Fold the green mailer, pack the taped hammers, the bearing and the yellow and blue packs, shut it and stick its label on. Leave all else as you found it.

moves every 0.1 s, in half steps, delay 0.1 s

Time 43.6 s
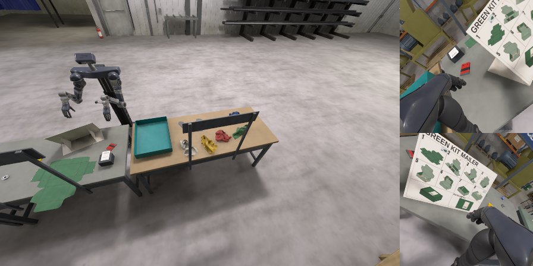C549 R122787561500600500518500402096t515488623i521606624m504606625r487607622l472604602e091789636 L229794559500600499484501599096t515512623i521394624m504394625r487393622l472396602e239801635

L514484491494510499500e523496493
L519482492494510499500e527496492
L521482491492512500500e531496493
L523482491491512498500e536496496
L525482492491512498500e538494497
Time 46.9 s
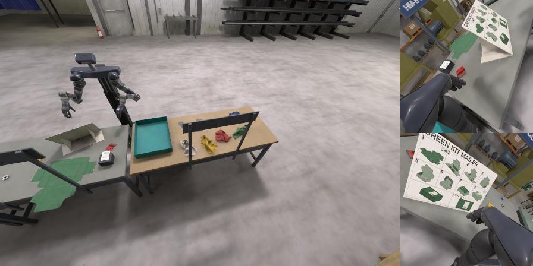C549 R122787561500600500518500402096t515488623i521606624m504606625r487607622l472604602e091789636 L261795575497600492534509594096t515512623i521394624m504394625r487393622l472396602e282789666

hold
hold
R516490470507492511500t500507501i500493501m500492500r500493500l500495503 L485462499500506500500
R532478435514482524500t500512501i500488501m500488500r500488500l500491505 L472428496500512500500
R539474417515478529500t500512501i500487501m500488500r500488500l501491504 L476438493500512498500
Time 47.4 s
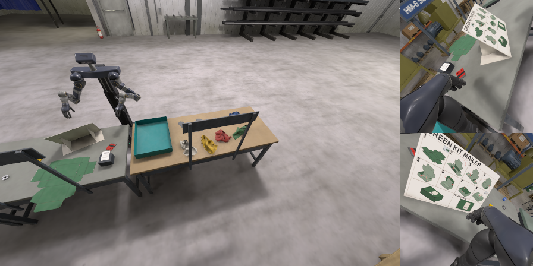C549 R124786557494600504522505403094t515492624i521601625m504602625r488602622l472602604e088787631 L259789576497600492537509593096t515512623i521394624m504394625r487393622l472396602e285788664

R538476424512480526500t500512500i500489500m500488500r500488500l501490504 L485464495500508500500
R525482457506488515500t500505501i500498500m500499500r500494500l500495502 L494482501
Rt501520500i500490500m500495500r500494500l500495502
Rt500502500i500501500m500499500l500497501
R497500507500500500500t501516499i500492500m500494500
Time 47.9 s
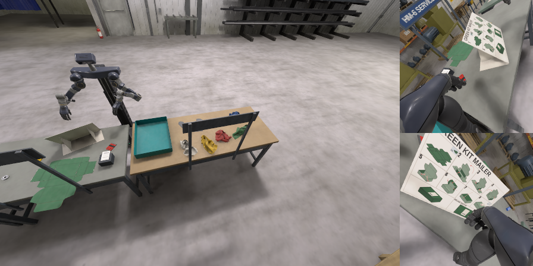C549 R130782544478597510531517407060t515513625i521585626m504590625r488588622l472590609e083771604 L256782574496600492541509591096t515512623i521394624m504394625r487393622l472396602e292782657

Rt499494500i500500499m500497500 L498500500
hold
Rt499492500
R500498502t500497499i500501500
B504500505
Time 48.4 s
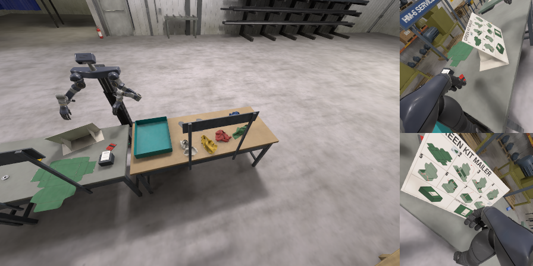C549 R130782544478597510532517407062t515509625i521585625m504586625r488586622l472588609e083771604 L256782574496600492541509591096t515512623i521394624m504394625r487393622l472396602e292782657

B513501518
B524503533
L505504493 B527504537
B521503528
hold
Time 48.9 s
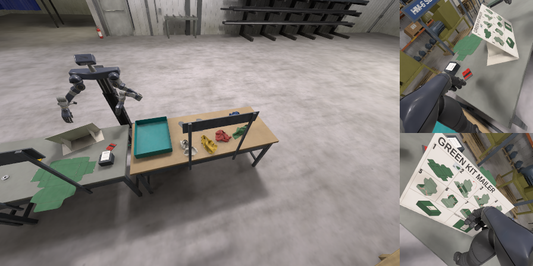C549 R145782530477597508540517410062t515508624i521585625m504586625r488586622l472588609e092771588 L268782572497600492532509594096t515512623i521394624m504394625r487393622l472396602e295782658

hold
hold
hold
hold
hold
